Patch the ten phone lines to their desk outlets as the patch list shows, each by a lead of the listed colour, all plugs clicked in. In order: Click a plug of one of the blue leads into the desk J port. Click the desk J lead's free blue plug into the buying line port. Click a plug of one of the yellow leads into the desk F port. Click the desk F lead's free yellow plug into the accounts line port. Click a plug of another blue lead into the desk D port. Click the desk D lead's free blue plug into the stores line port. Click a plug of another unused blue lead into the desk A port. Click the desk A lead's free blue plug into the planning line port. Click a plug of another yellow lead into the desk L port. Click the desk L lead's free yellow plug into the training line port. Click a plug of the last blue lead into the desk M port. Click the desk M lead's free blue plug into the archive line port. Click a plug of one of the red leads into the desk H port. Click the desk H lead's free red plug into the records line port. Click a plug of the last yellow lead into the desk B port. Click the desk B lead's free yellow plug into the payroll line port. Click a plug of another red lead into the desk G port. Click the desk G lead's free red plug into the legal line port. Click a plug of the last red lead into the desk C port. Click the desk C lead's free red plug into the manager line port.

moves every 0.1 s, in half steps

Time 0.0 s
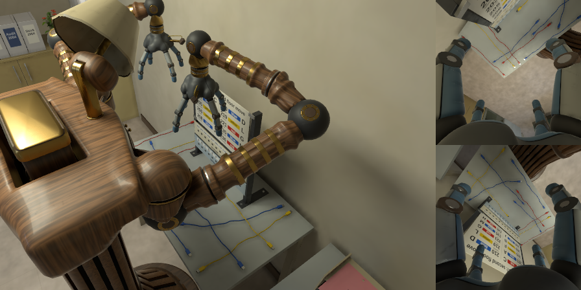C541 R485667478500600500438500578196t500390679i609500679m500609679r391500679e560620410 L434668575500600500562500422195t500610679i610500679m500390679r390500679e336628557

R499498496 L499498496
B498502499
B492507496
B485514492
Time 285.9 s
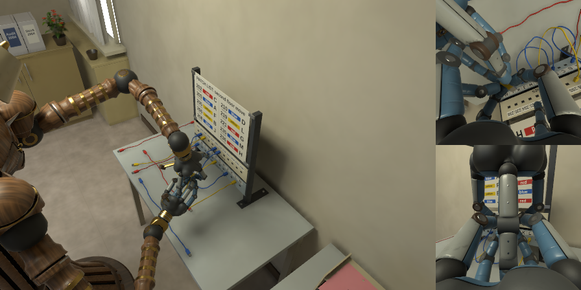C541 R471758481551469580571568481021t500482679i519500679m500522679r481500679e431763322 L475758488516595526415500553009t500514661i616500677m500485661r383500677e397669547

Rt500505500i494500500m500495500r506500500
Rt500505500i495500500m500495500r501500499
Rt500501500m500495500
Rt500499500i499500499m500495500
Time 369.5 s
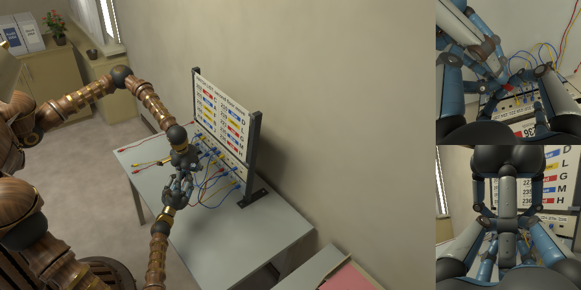C541 R465757490533469589574567496004t500489678i512500677m500513678r489500677e442753327 L468757498509596525406500534009t500514661i616500677m499485661r384500677e391668554

Rt500506496i489500494m500489494r511500494 L496500501462500513500
Rt500506496i488500493m500489493r512500493 L497498503458500514500t500495497m500510494
Rt500507496i487501492m500488492r513500492 L497500503462500513500t500498499m500503498
Rt500508496i486501492m500487492r514500492 L497500503470500510500t500501500m501500500
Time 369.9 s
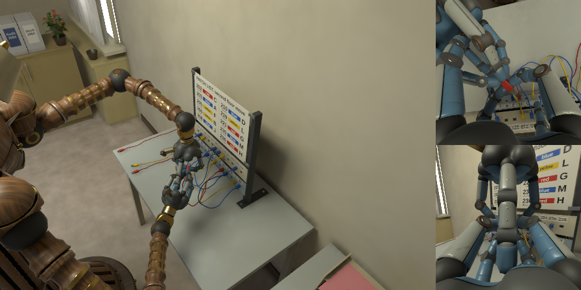C541 R465757491533470590574567496002t500490677i512499677m500512677r489500677e442753327 L467758498499600500406499534010t500514661i616500677m499485662r384500677e385677562

Rt500508495i485500491m500486491r515500491 L497498500482500504500m501499500
Rt500509494i483500490m500484490r516500490 L497496500493500501500t500502499m501499499e496508504
Rt500510494i482500489m500483489r518501489 L497486500t500502499m500498499e503496497
Ri481500488m500482488r519501488 L499470501500498500500t500503500m500498499e504488496
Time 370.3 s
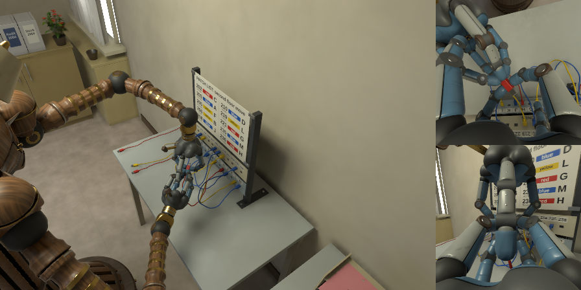C541 R465757491533469589574567496002t500490677i512500677m500511677r489499677e442753327 L467756497496599489406500535015t500517661i616500677m499482662r384500677e384679563

Rt500511493m500481488 L497442506e500474497
R500498500 L493426513500494500500i507500496r493500497e490462501
R510496501499506501500 L463450531501474501500t500501501i517500491m501499501r482500490e463468523
R524494501494514503500e490516504 L432486554503454503500t500501501i521500487r480500488e434482547
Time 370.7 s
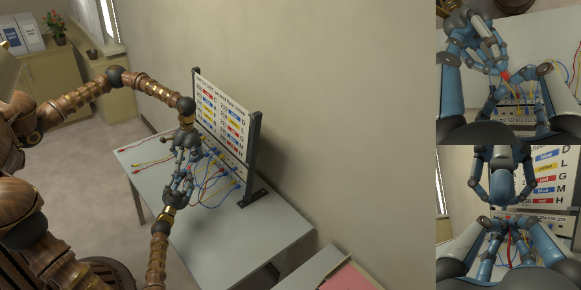C541 R467757491534470589573568495002t500490677i512500677m500511677r489499677e441754327 L464745501496599489403499526018t500519661i624500674m499481661r376500673e379672566

R542490503490524507500e489518508 L421514562501448501500i519500487r482500488e421494554
R561486504487532510500e499514518 L421530559500448503500t500501501m500499501r487500491e421500548
R575488504484538513500e517498534 L422536558501448504500i508500493r491500493e424502542
R588490503482542513500e534484548 L425534555501448504500i504500496e424502540
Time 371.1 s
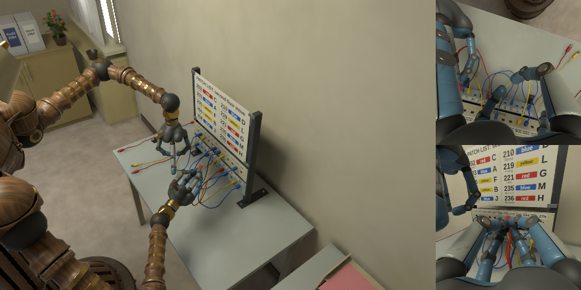C541 R481755491555480581565571473002t500490677i512500677m500511677r489499677e441756330 L448750515499599490401498485020t500520663i643500660m500480662r357500660e361670578

R591494503480544514500e541480561 L425534555503446503500i503500497e422502535
R589512501483540514500e533488564 L417538561504442504500i503500497r499500499e414502533
R585528500486534511500e521496558 L408542566503438503500i503500497r499500499e405500530
R574536500490526507500e511504548 L405544566501436504500e400500527
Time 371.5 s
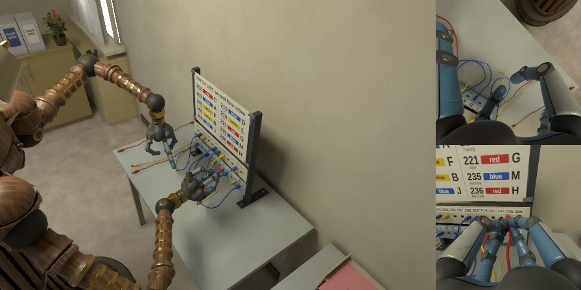C541 R502758491577496564547572448002t500490677i512500677m500511677r489499677e448753342 L430759529502600492418497443020t500520663i641500662m500480663r355500658e340670586

R557538503493518504500e506506540 L407542568501436504500i503500497e402502521
R544534507e504506533 L407542568504436504500i503500497e404504514
R534526514499504501500 L405542566504436504500i506500494e405504510
R527520513 L408542566504436504500e407506506
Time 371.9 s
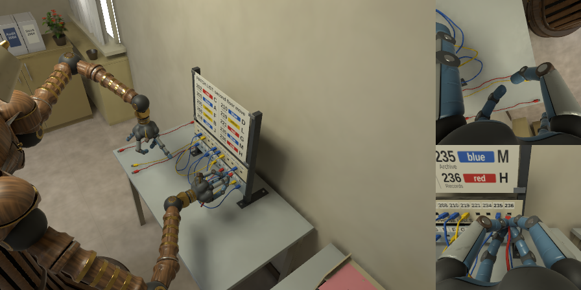C541 R512766493582500558541571442002t500490677i512500677m500511677r489499677e449754348 L410769545502600495455497411020t500520663i639500664m500480663r354500658e317670590

R518514510 L408542566504436504500e408506501
R510508504 L411542564503438503500e417510496
L417538558503442503500e425510493
L429530548503452503500
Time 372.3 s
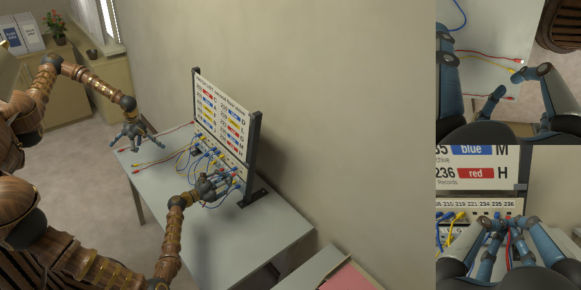C541 R515768495582500557541571442002t500490677i512500677m500511677r489499677e450755351 L390779560501600498502498400020t500520663i640500663m500480663r354500658e296671590

R500500497 L446522537503462503500
L465516524503474503500
L479510516503486503500
L492502506501494501500
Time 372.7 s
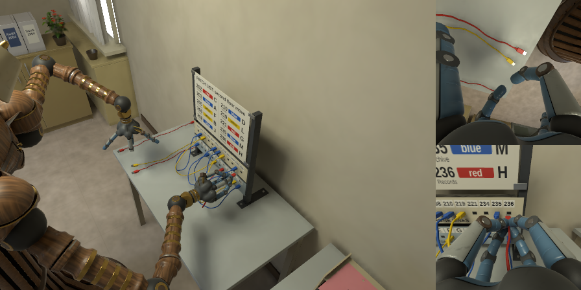C541 R515768495582500557541571442002t500490677i512500677m500511677r489499677e450755351 L382783566500600499523499403020t500520663i640500663m500480663r354500658e287673589

hold
hold
L497498497
hold
R499498496
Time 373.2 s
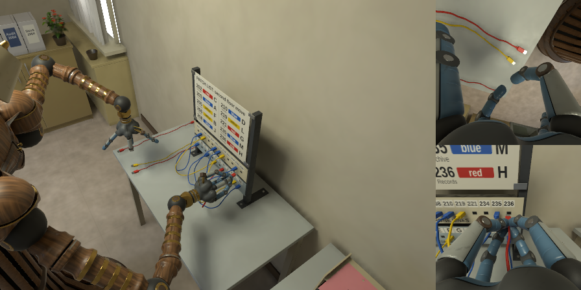C541 R515768495582500557541571442002t500490677i512500677m500511677r489499677e450755351 L382783567500600500524500403020t500520663i640500663m500480663r354500658e287673588

R500496494
hold
hold
hold
R501500499499502499500
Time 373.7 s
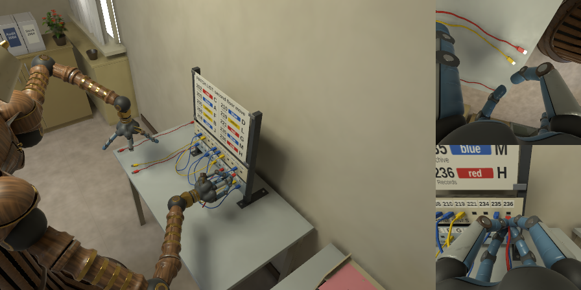C541 R515768494582500557541571442002t500490677i512500677m500511677r489499677e450755350 L382783567500600500524500403020t500520663i640500663m500480663r354500658e287673588

R503500500494504497500
R506500506490504496500
R508498508487506496500
R510498507487508496500
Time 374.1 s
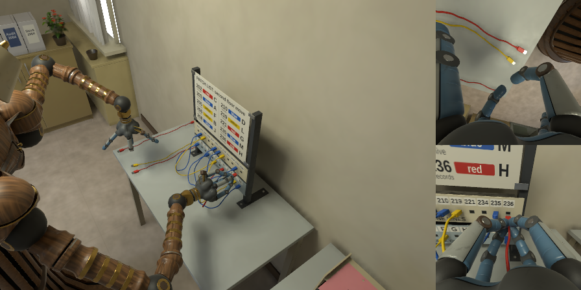C541 R517769495584502554540565436002t500490677i512500677m500511677r489499677e451753354 L382783567500600500524500403020t500520663i640500663m500480663r354500658e287673588

R510498507490506496500
R510498504494504497500
R506500503496502499500
R506500503e507490513
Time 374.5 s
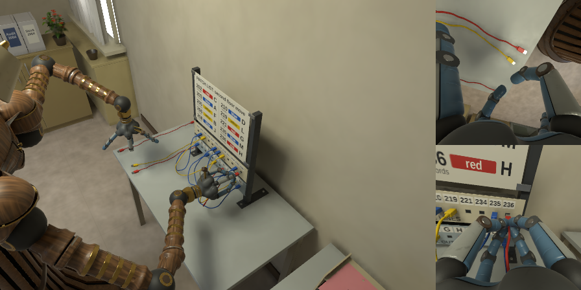C541 R519769497586503552539561431002t500490677i512500677m499511677r489499677e453752357 L382783567500600500524500403020t500520663i640500663m500480663r354500658e287673588

R508498503
R510498504
R508498506
R511498506
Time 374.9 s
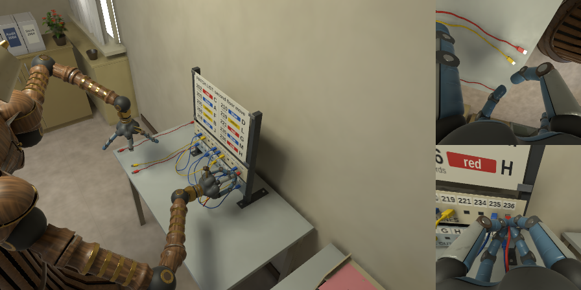C541 R521769498586503551539560431002t500490677i512500677m499511677r489499677e454751359 L381783567500600500524500403020t500520663i640500663m500480663r354500658e287673588

R514498508
R516498507
R517498508
hold
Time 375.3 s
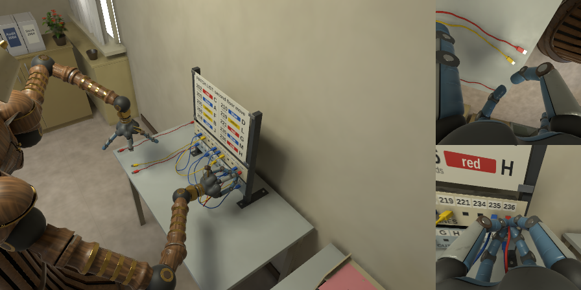C541 R522769499586503551539561431002t500490677i512500677m500511677r489499677e454751361 L381783567500600500524500403020t500520663i640500663m500480663r354500658e287673588

hold
R506498500
R501498496e504494501
hold
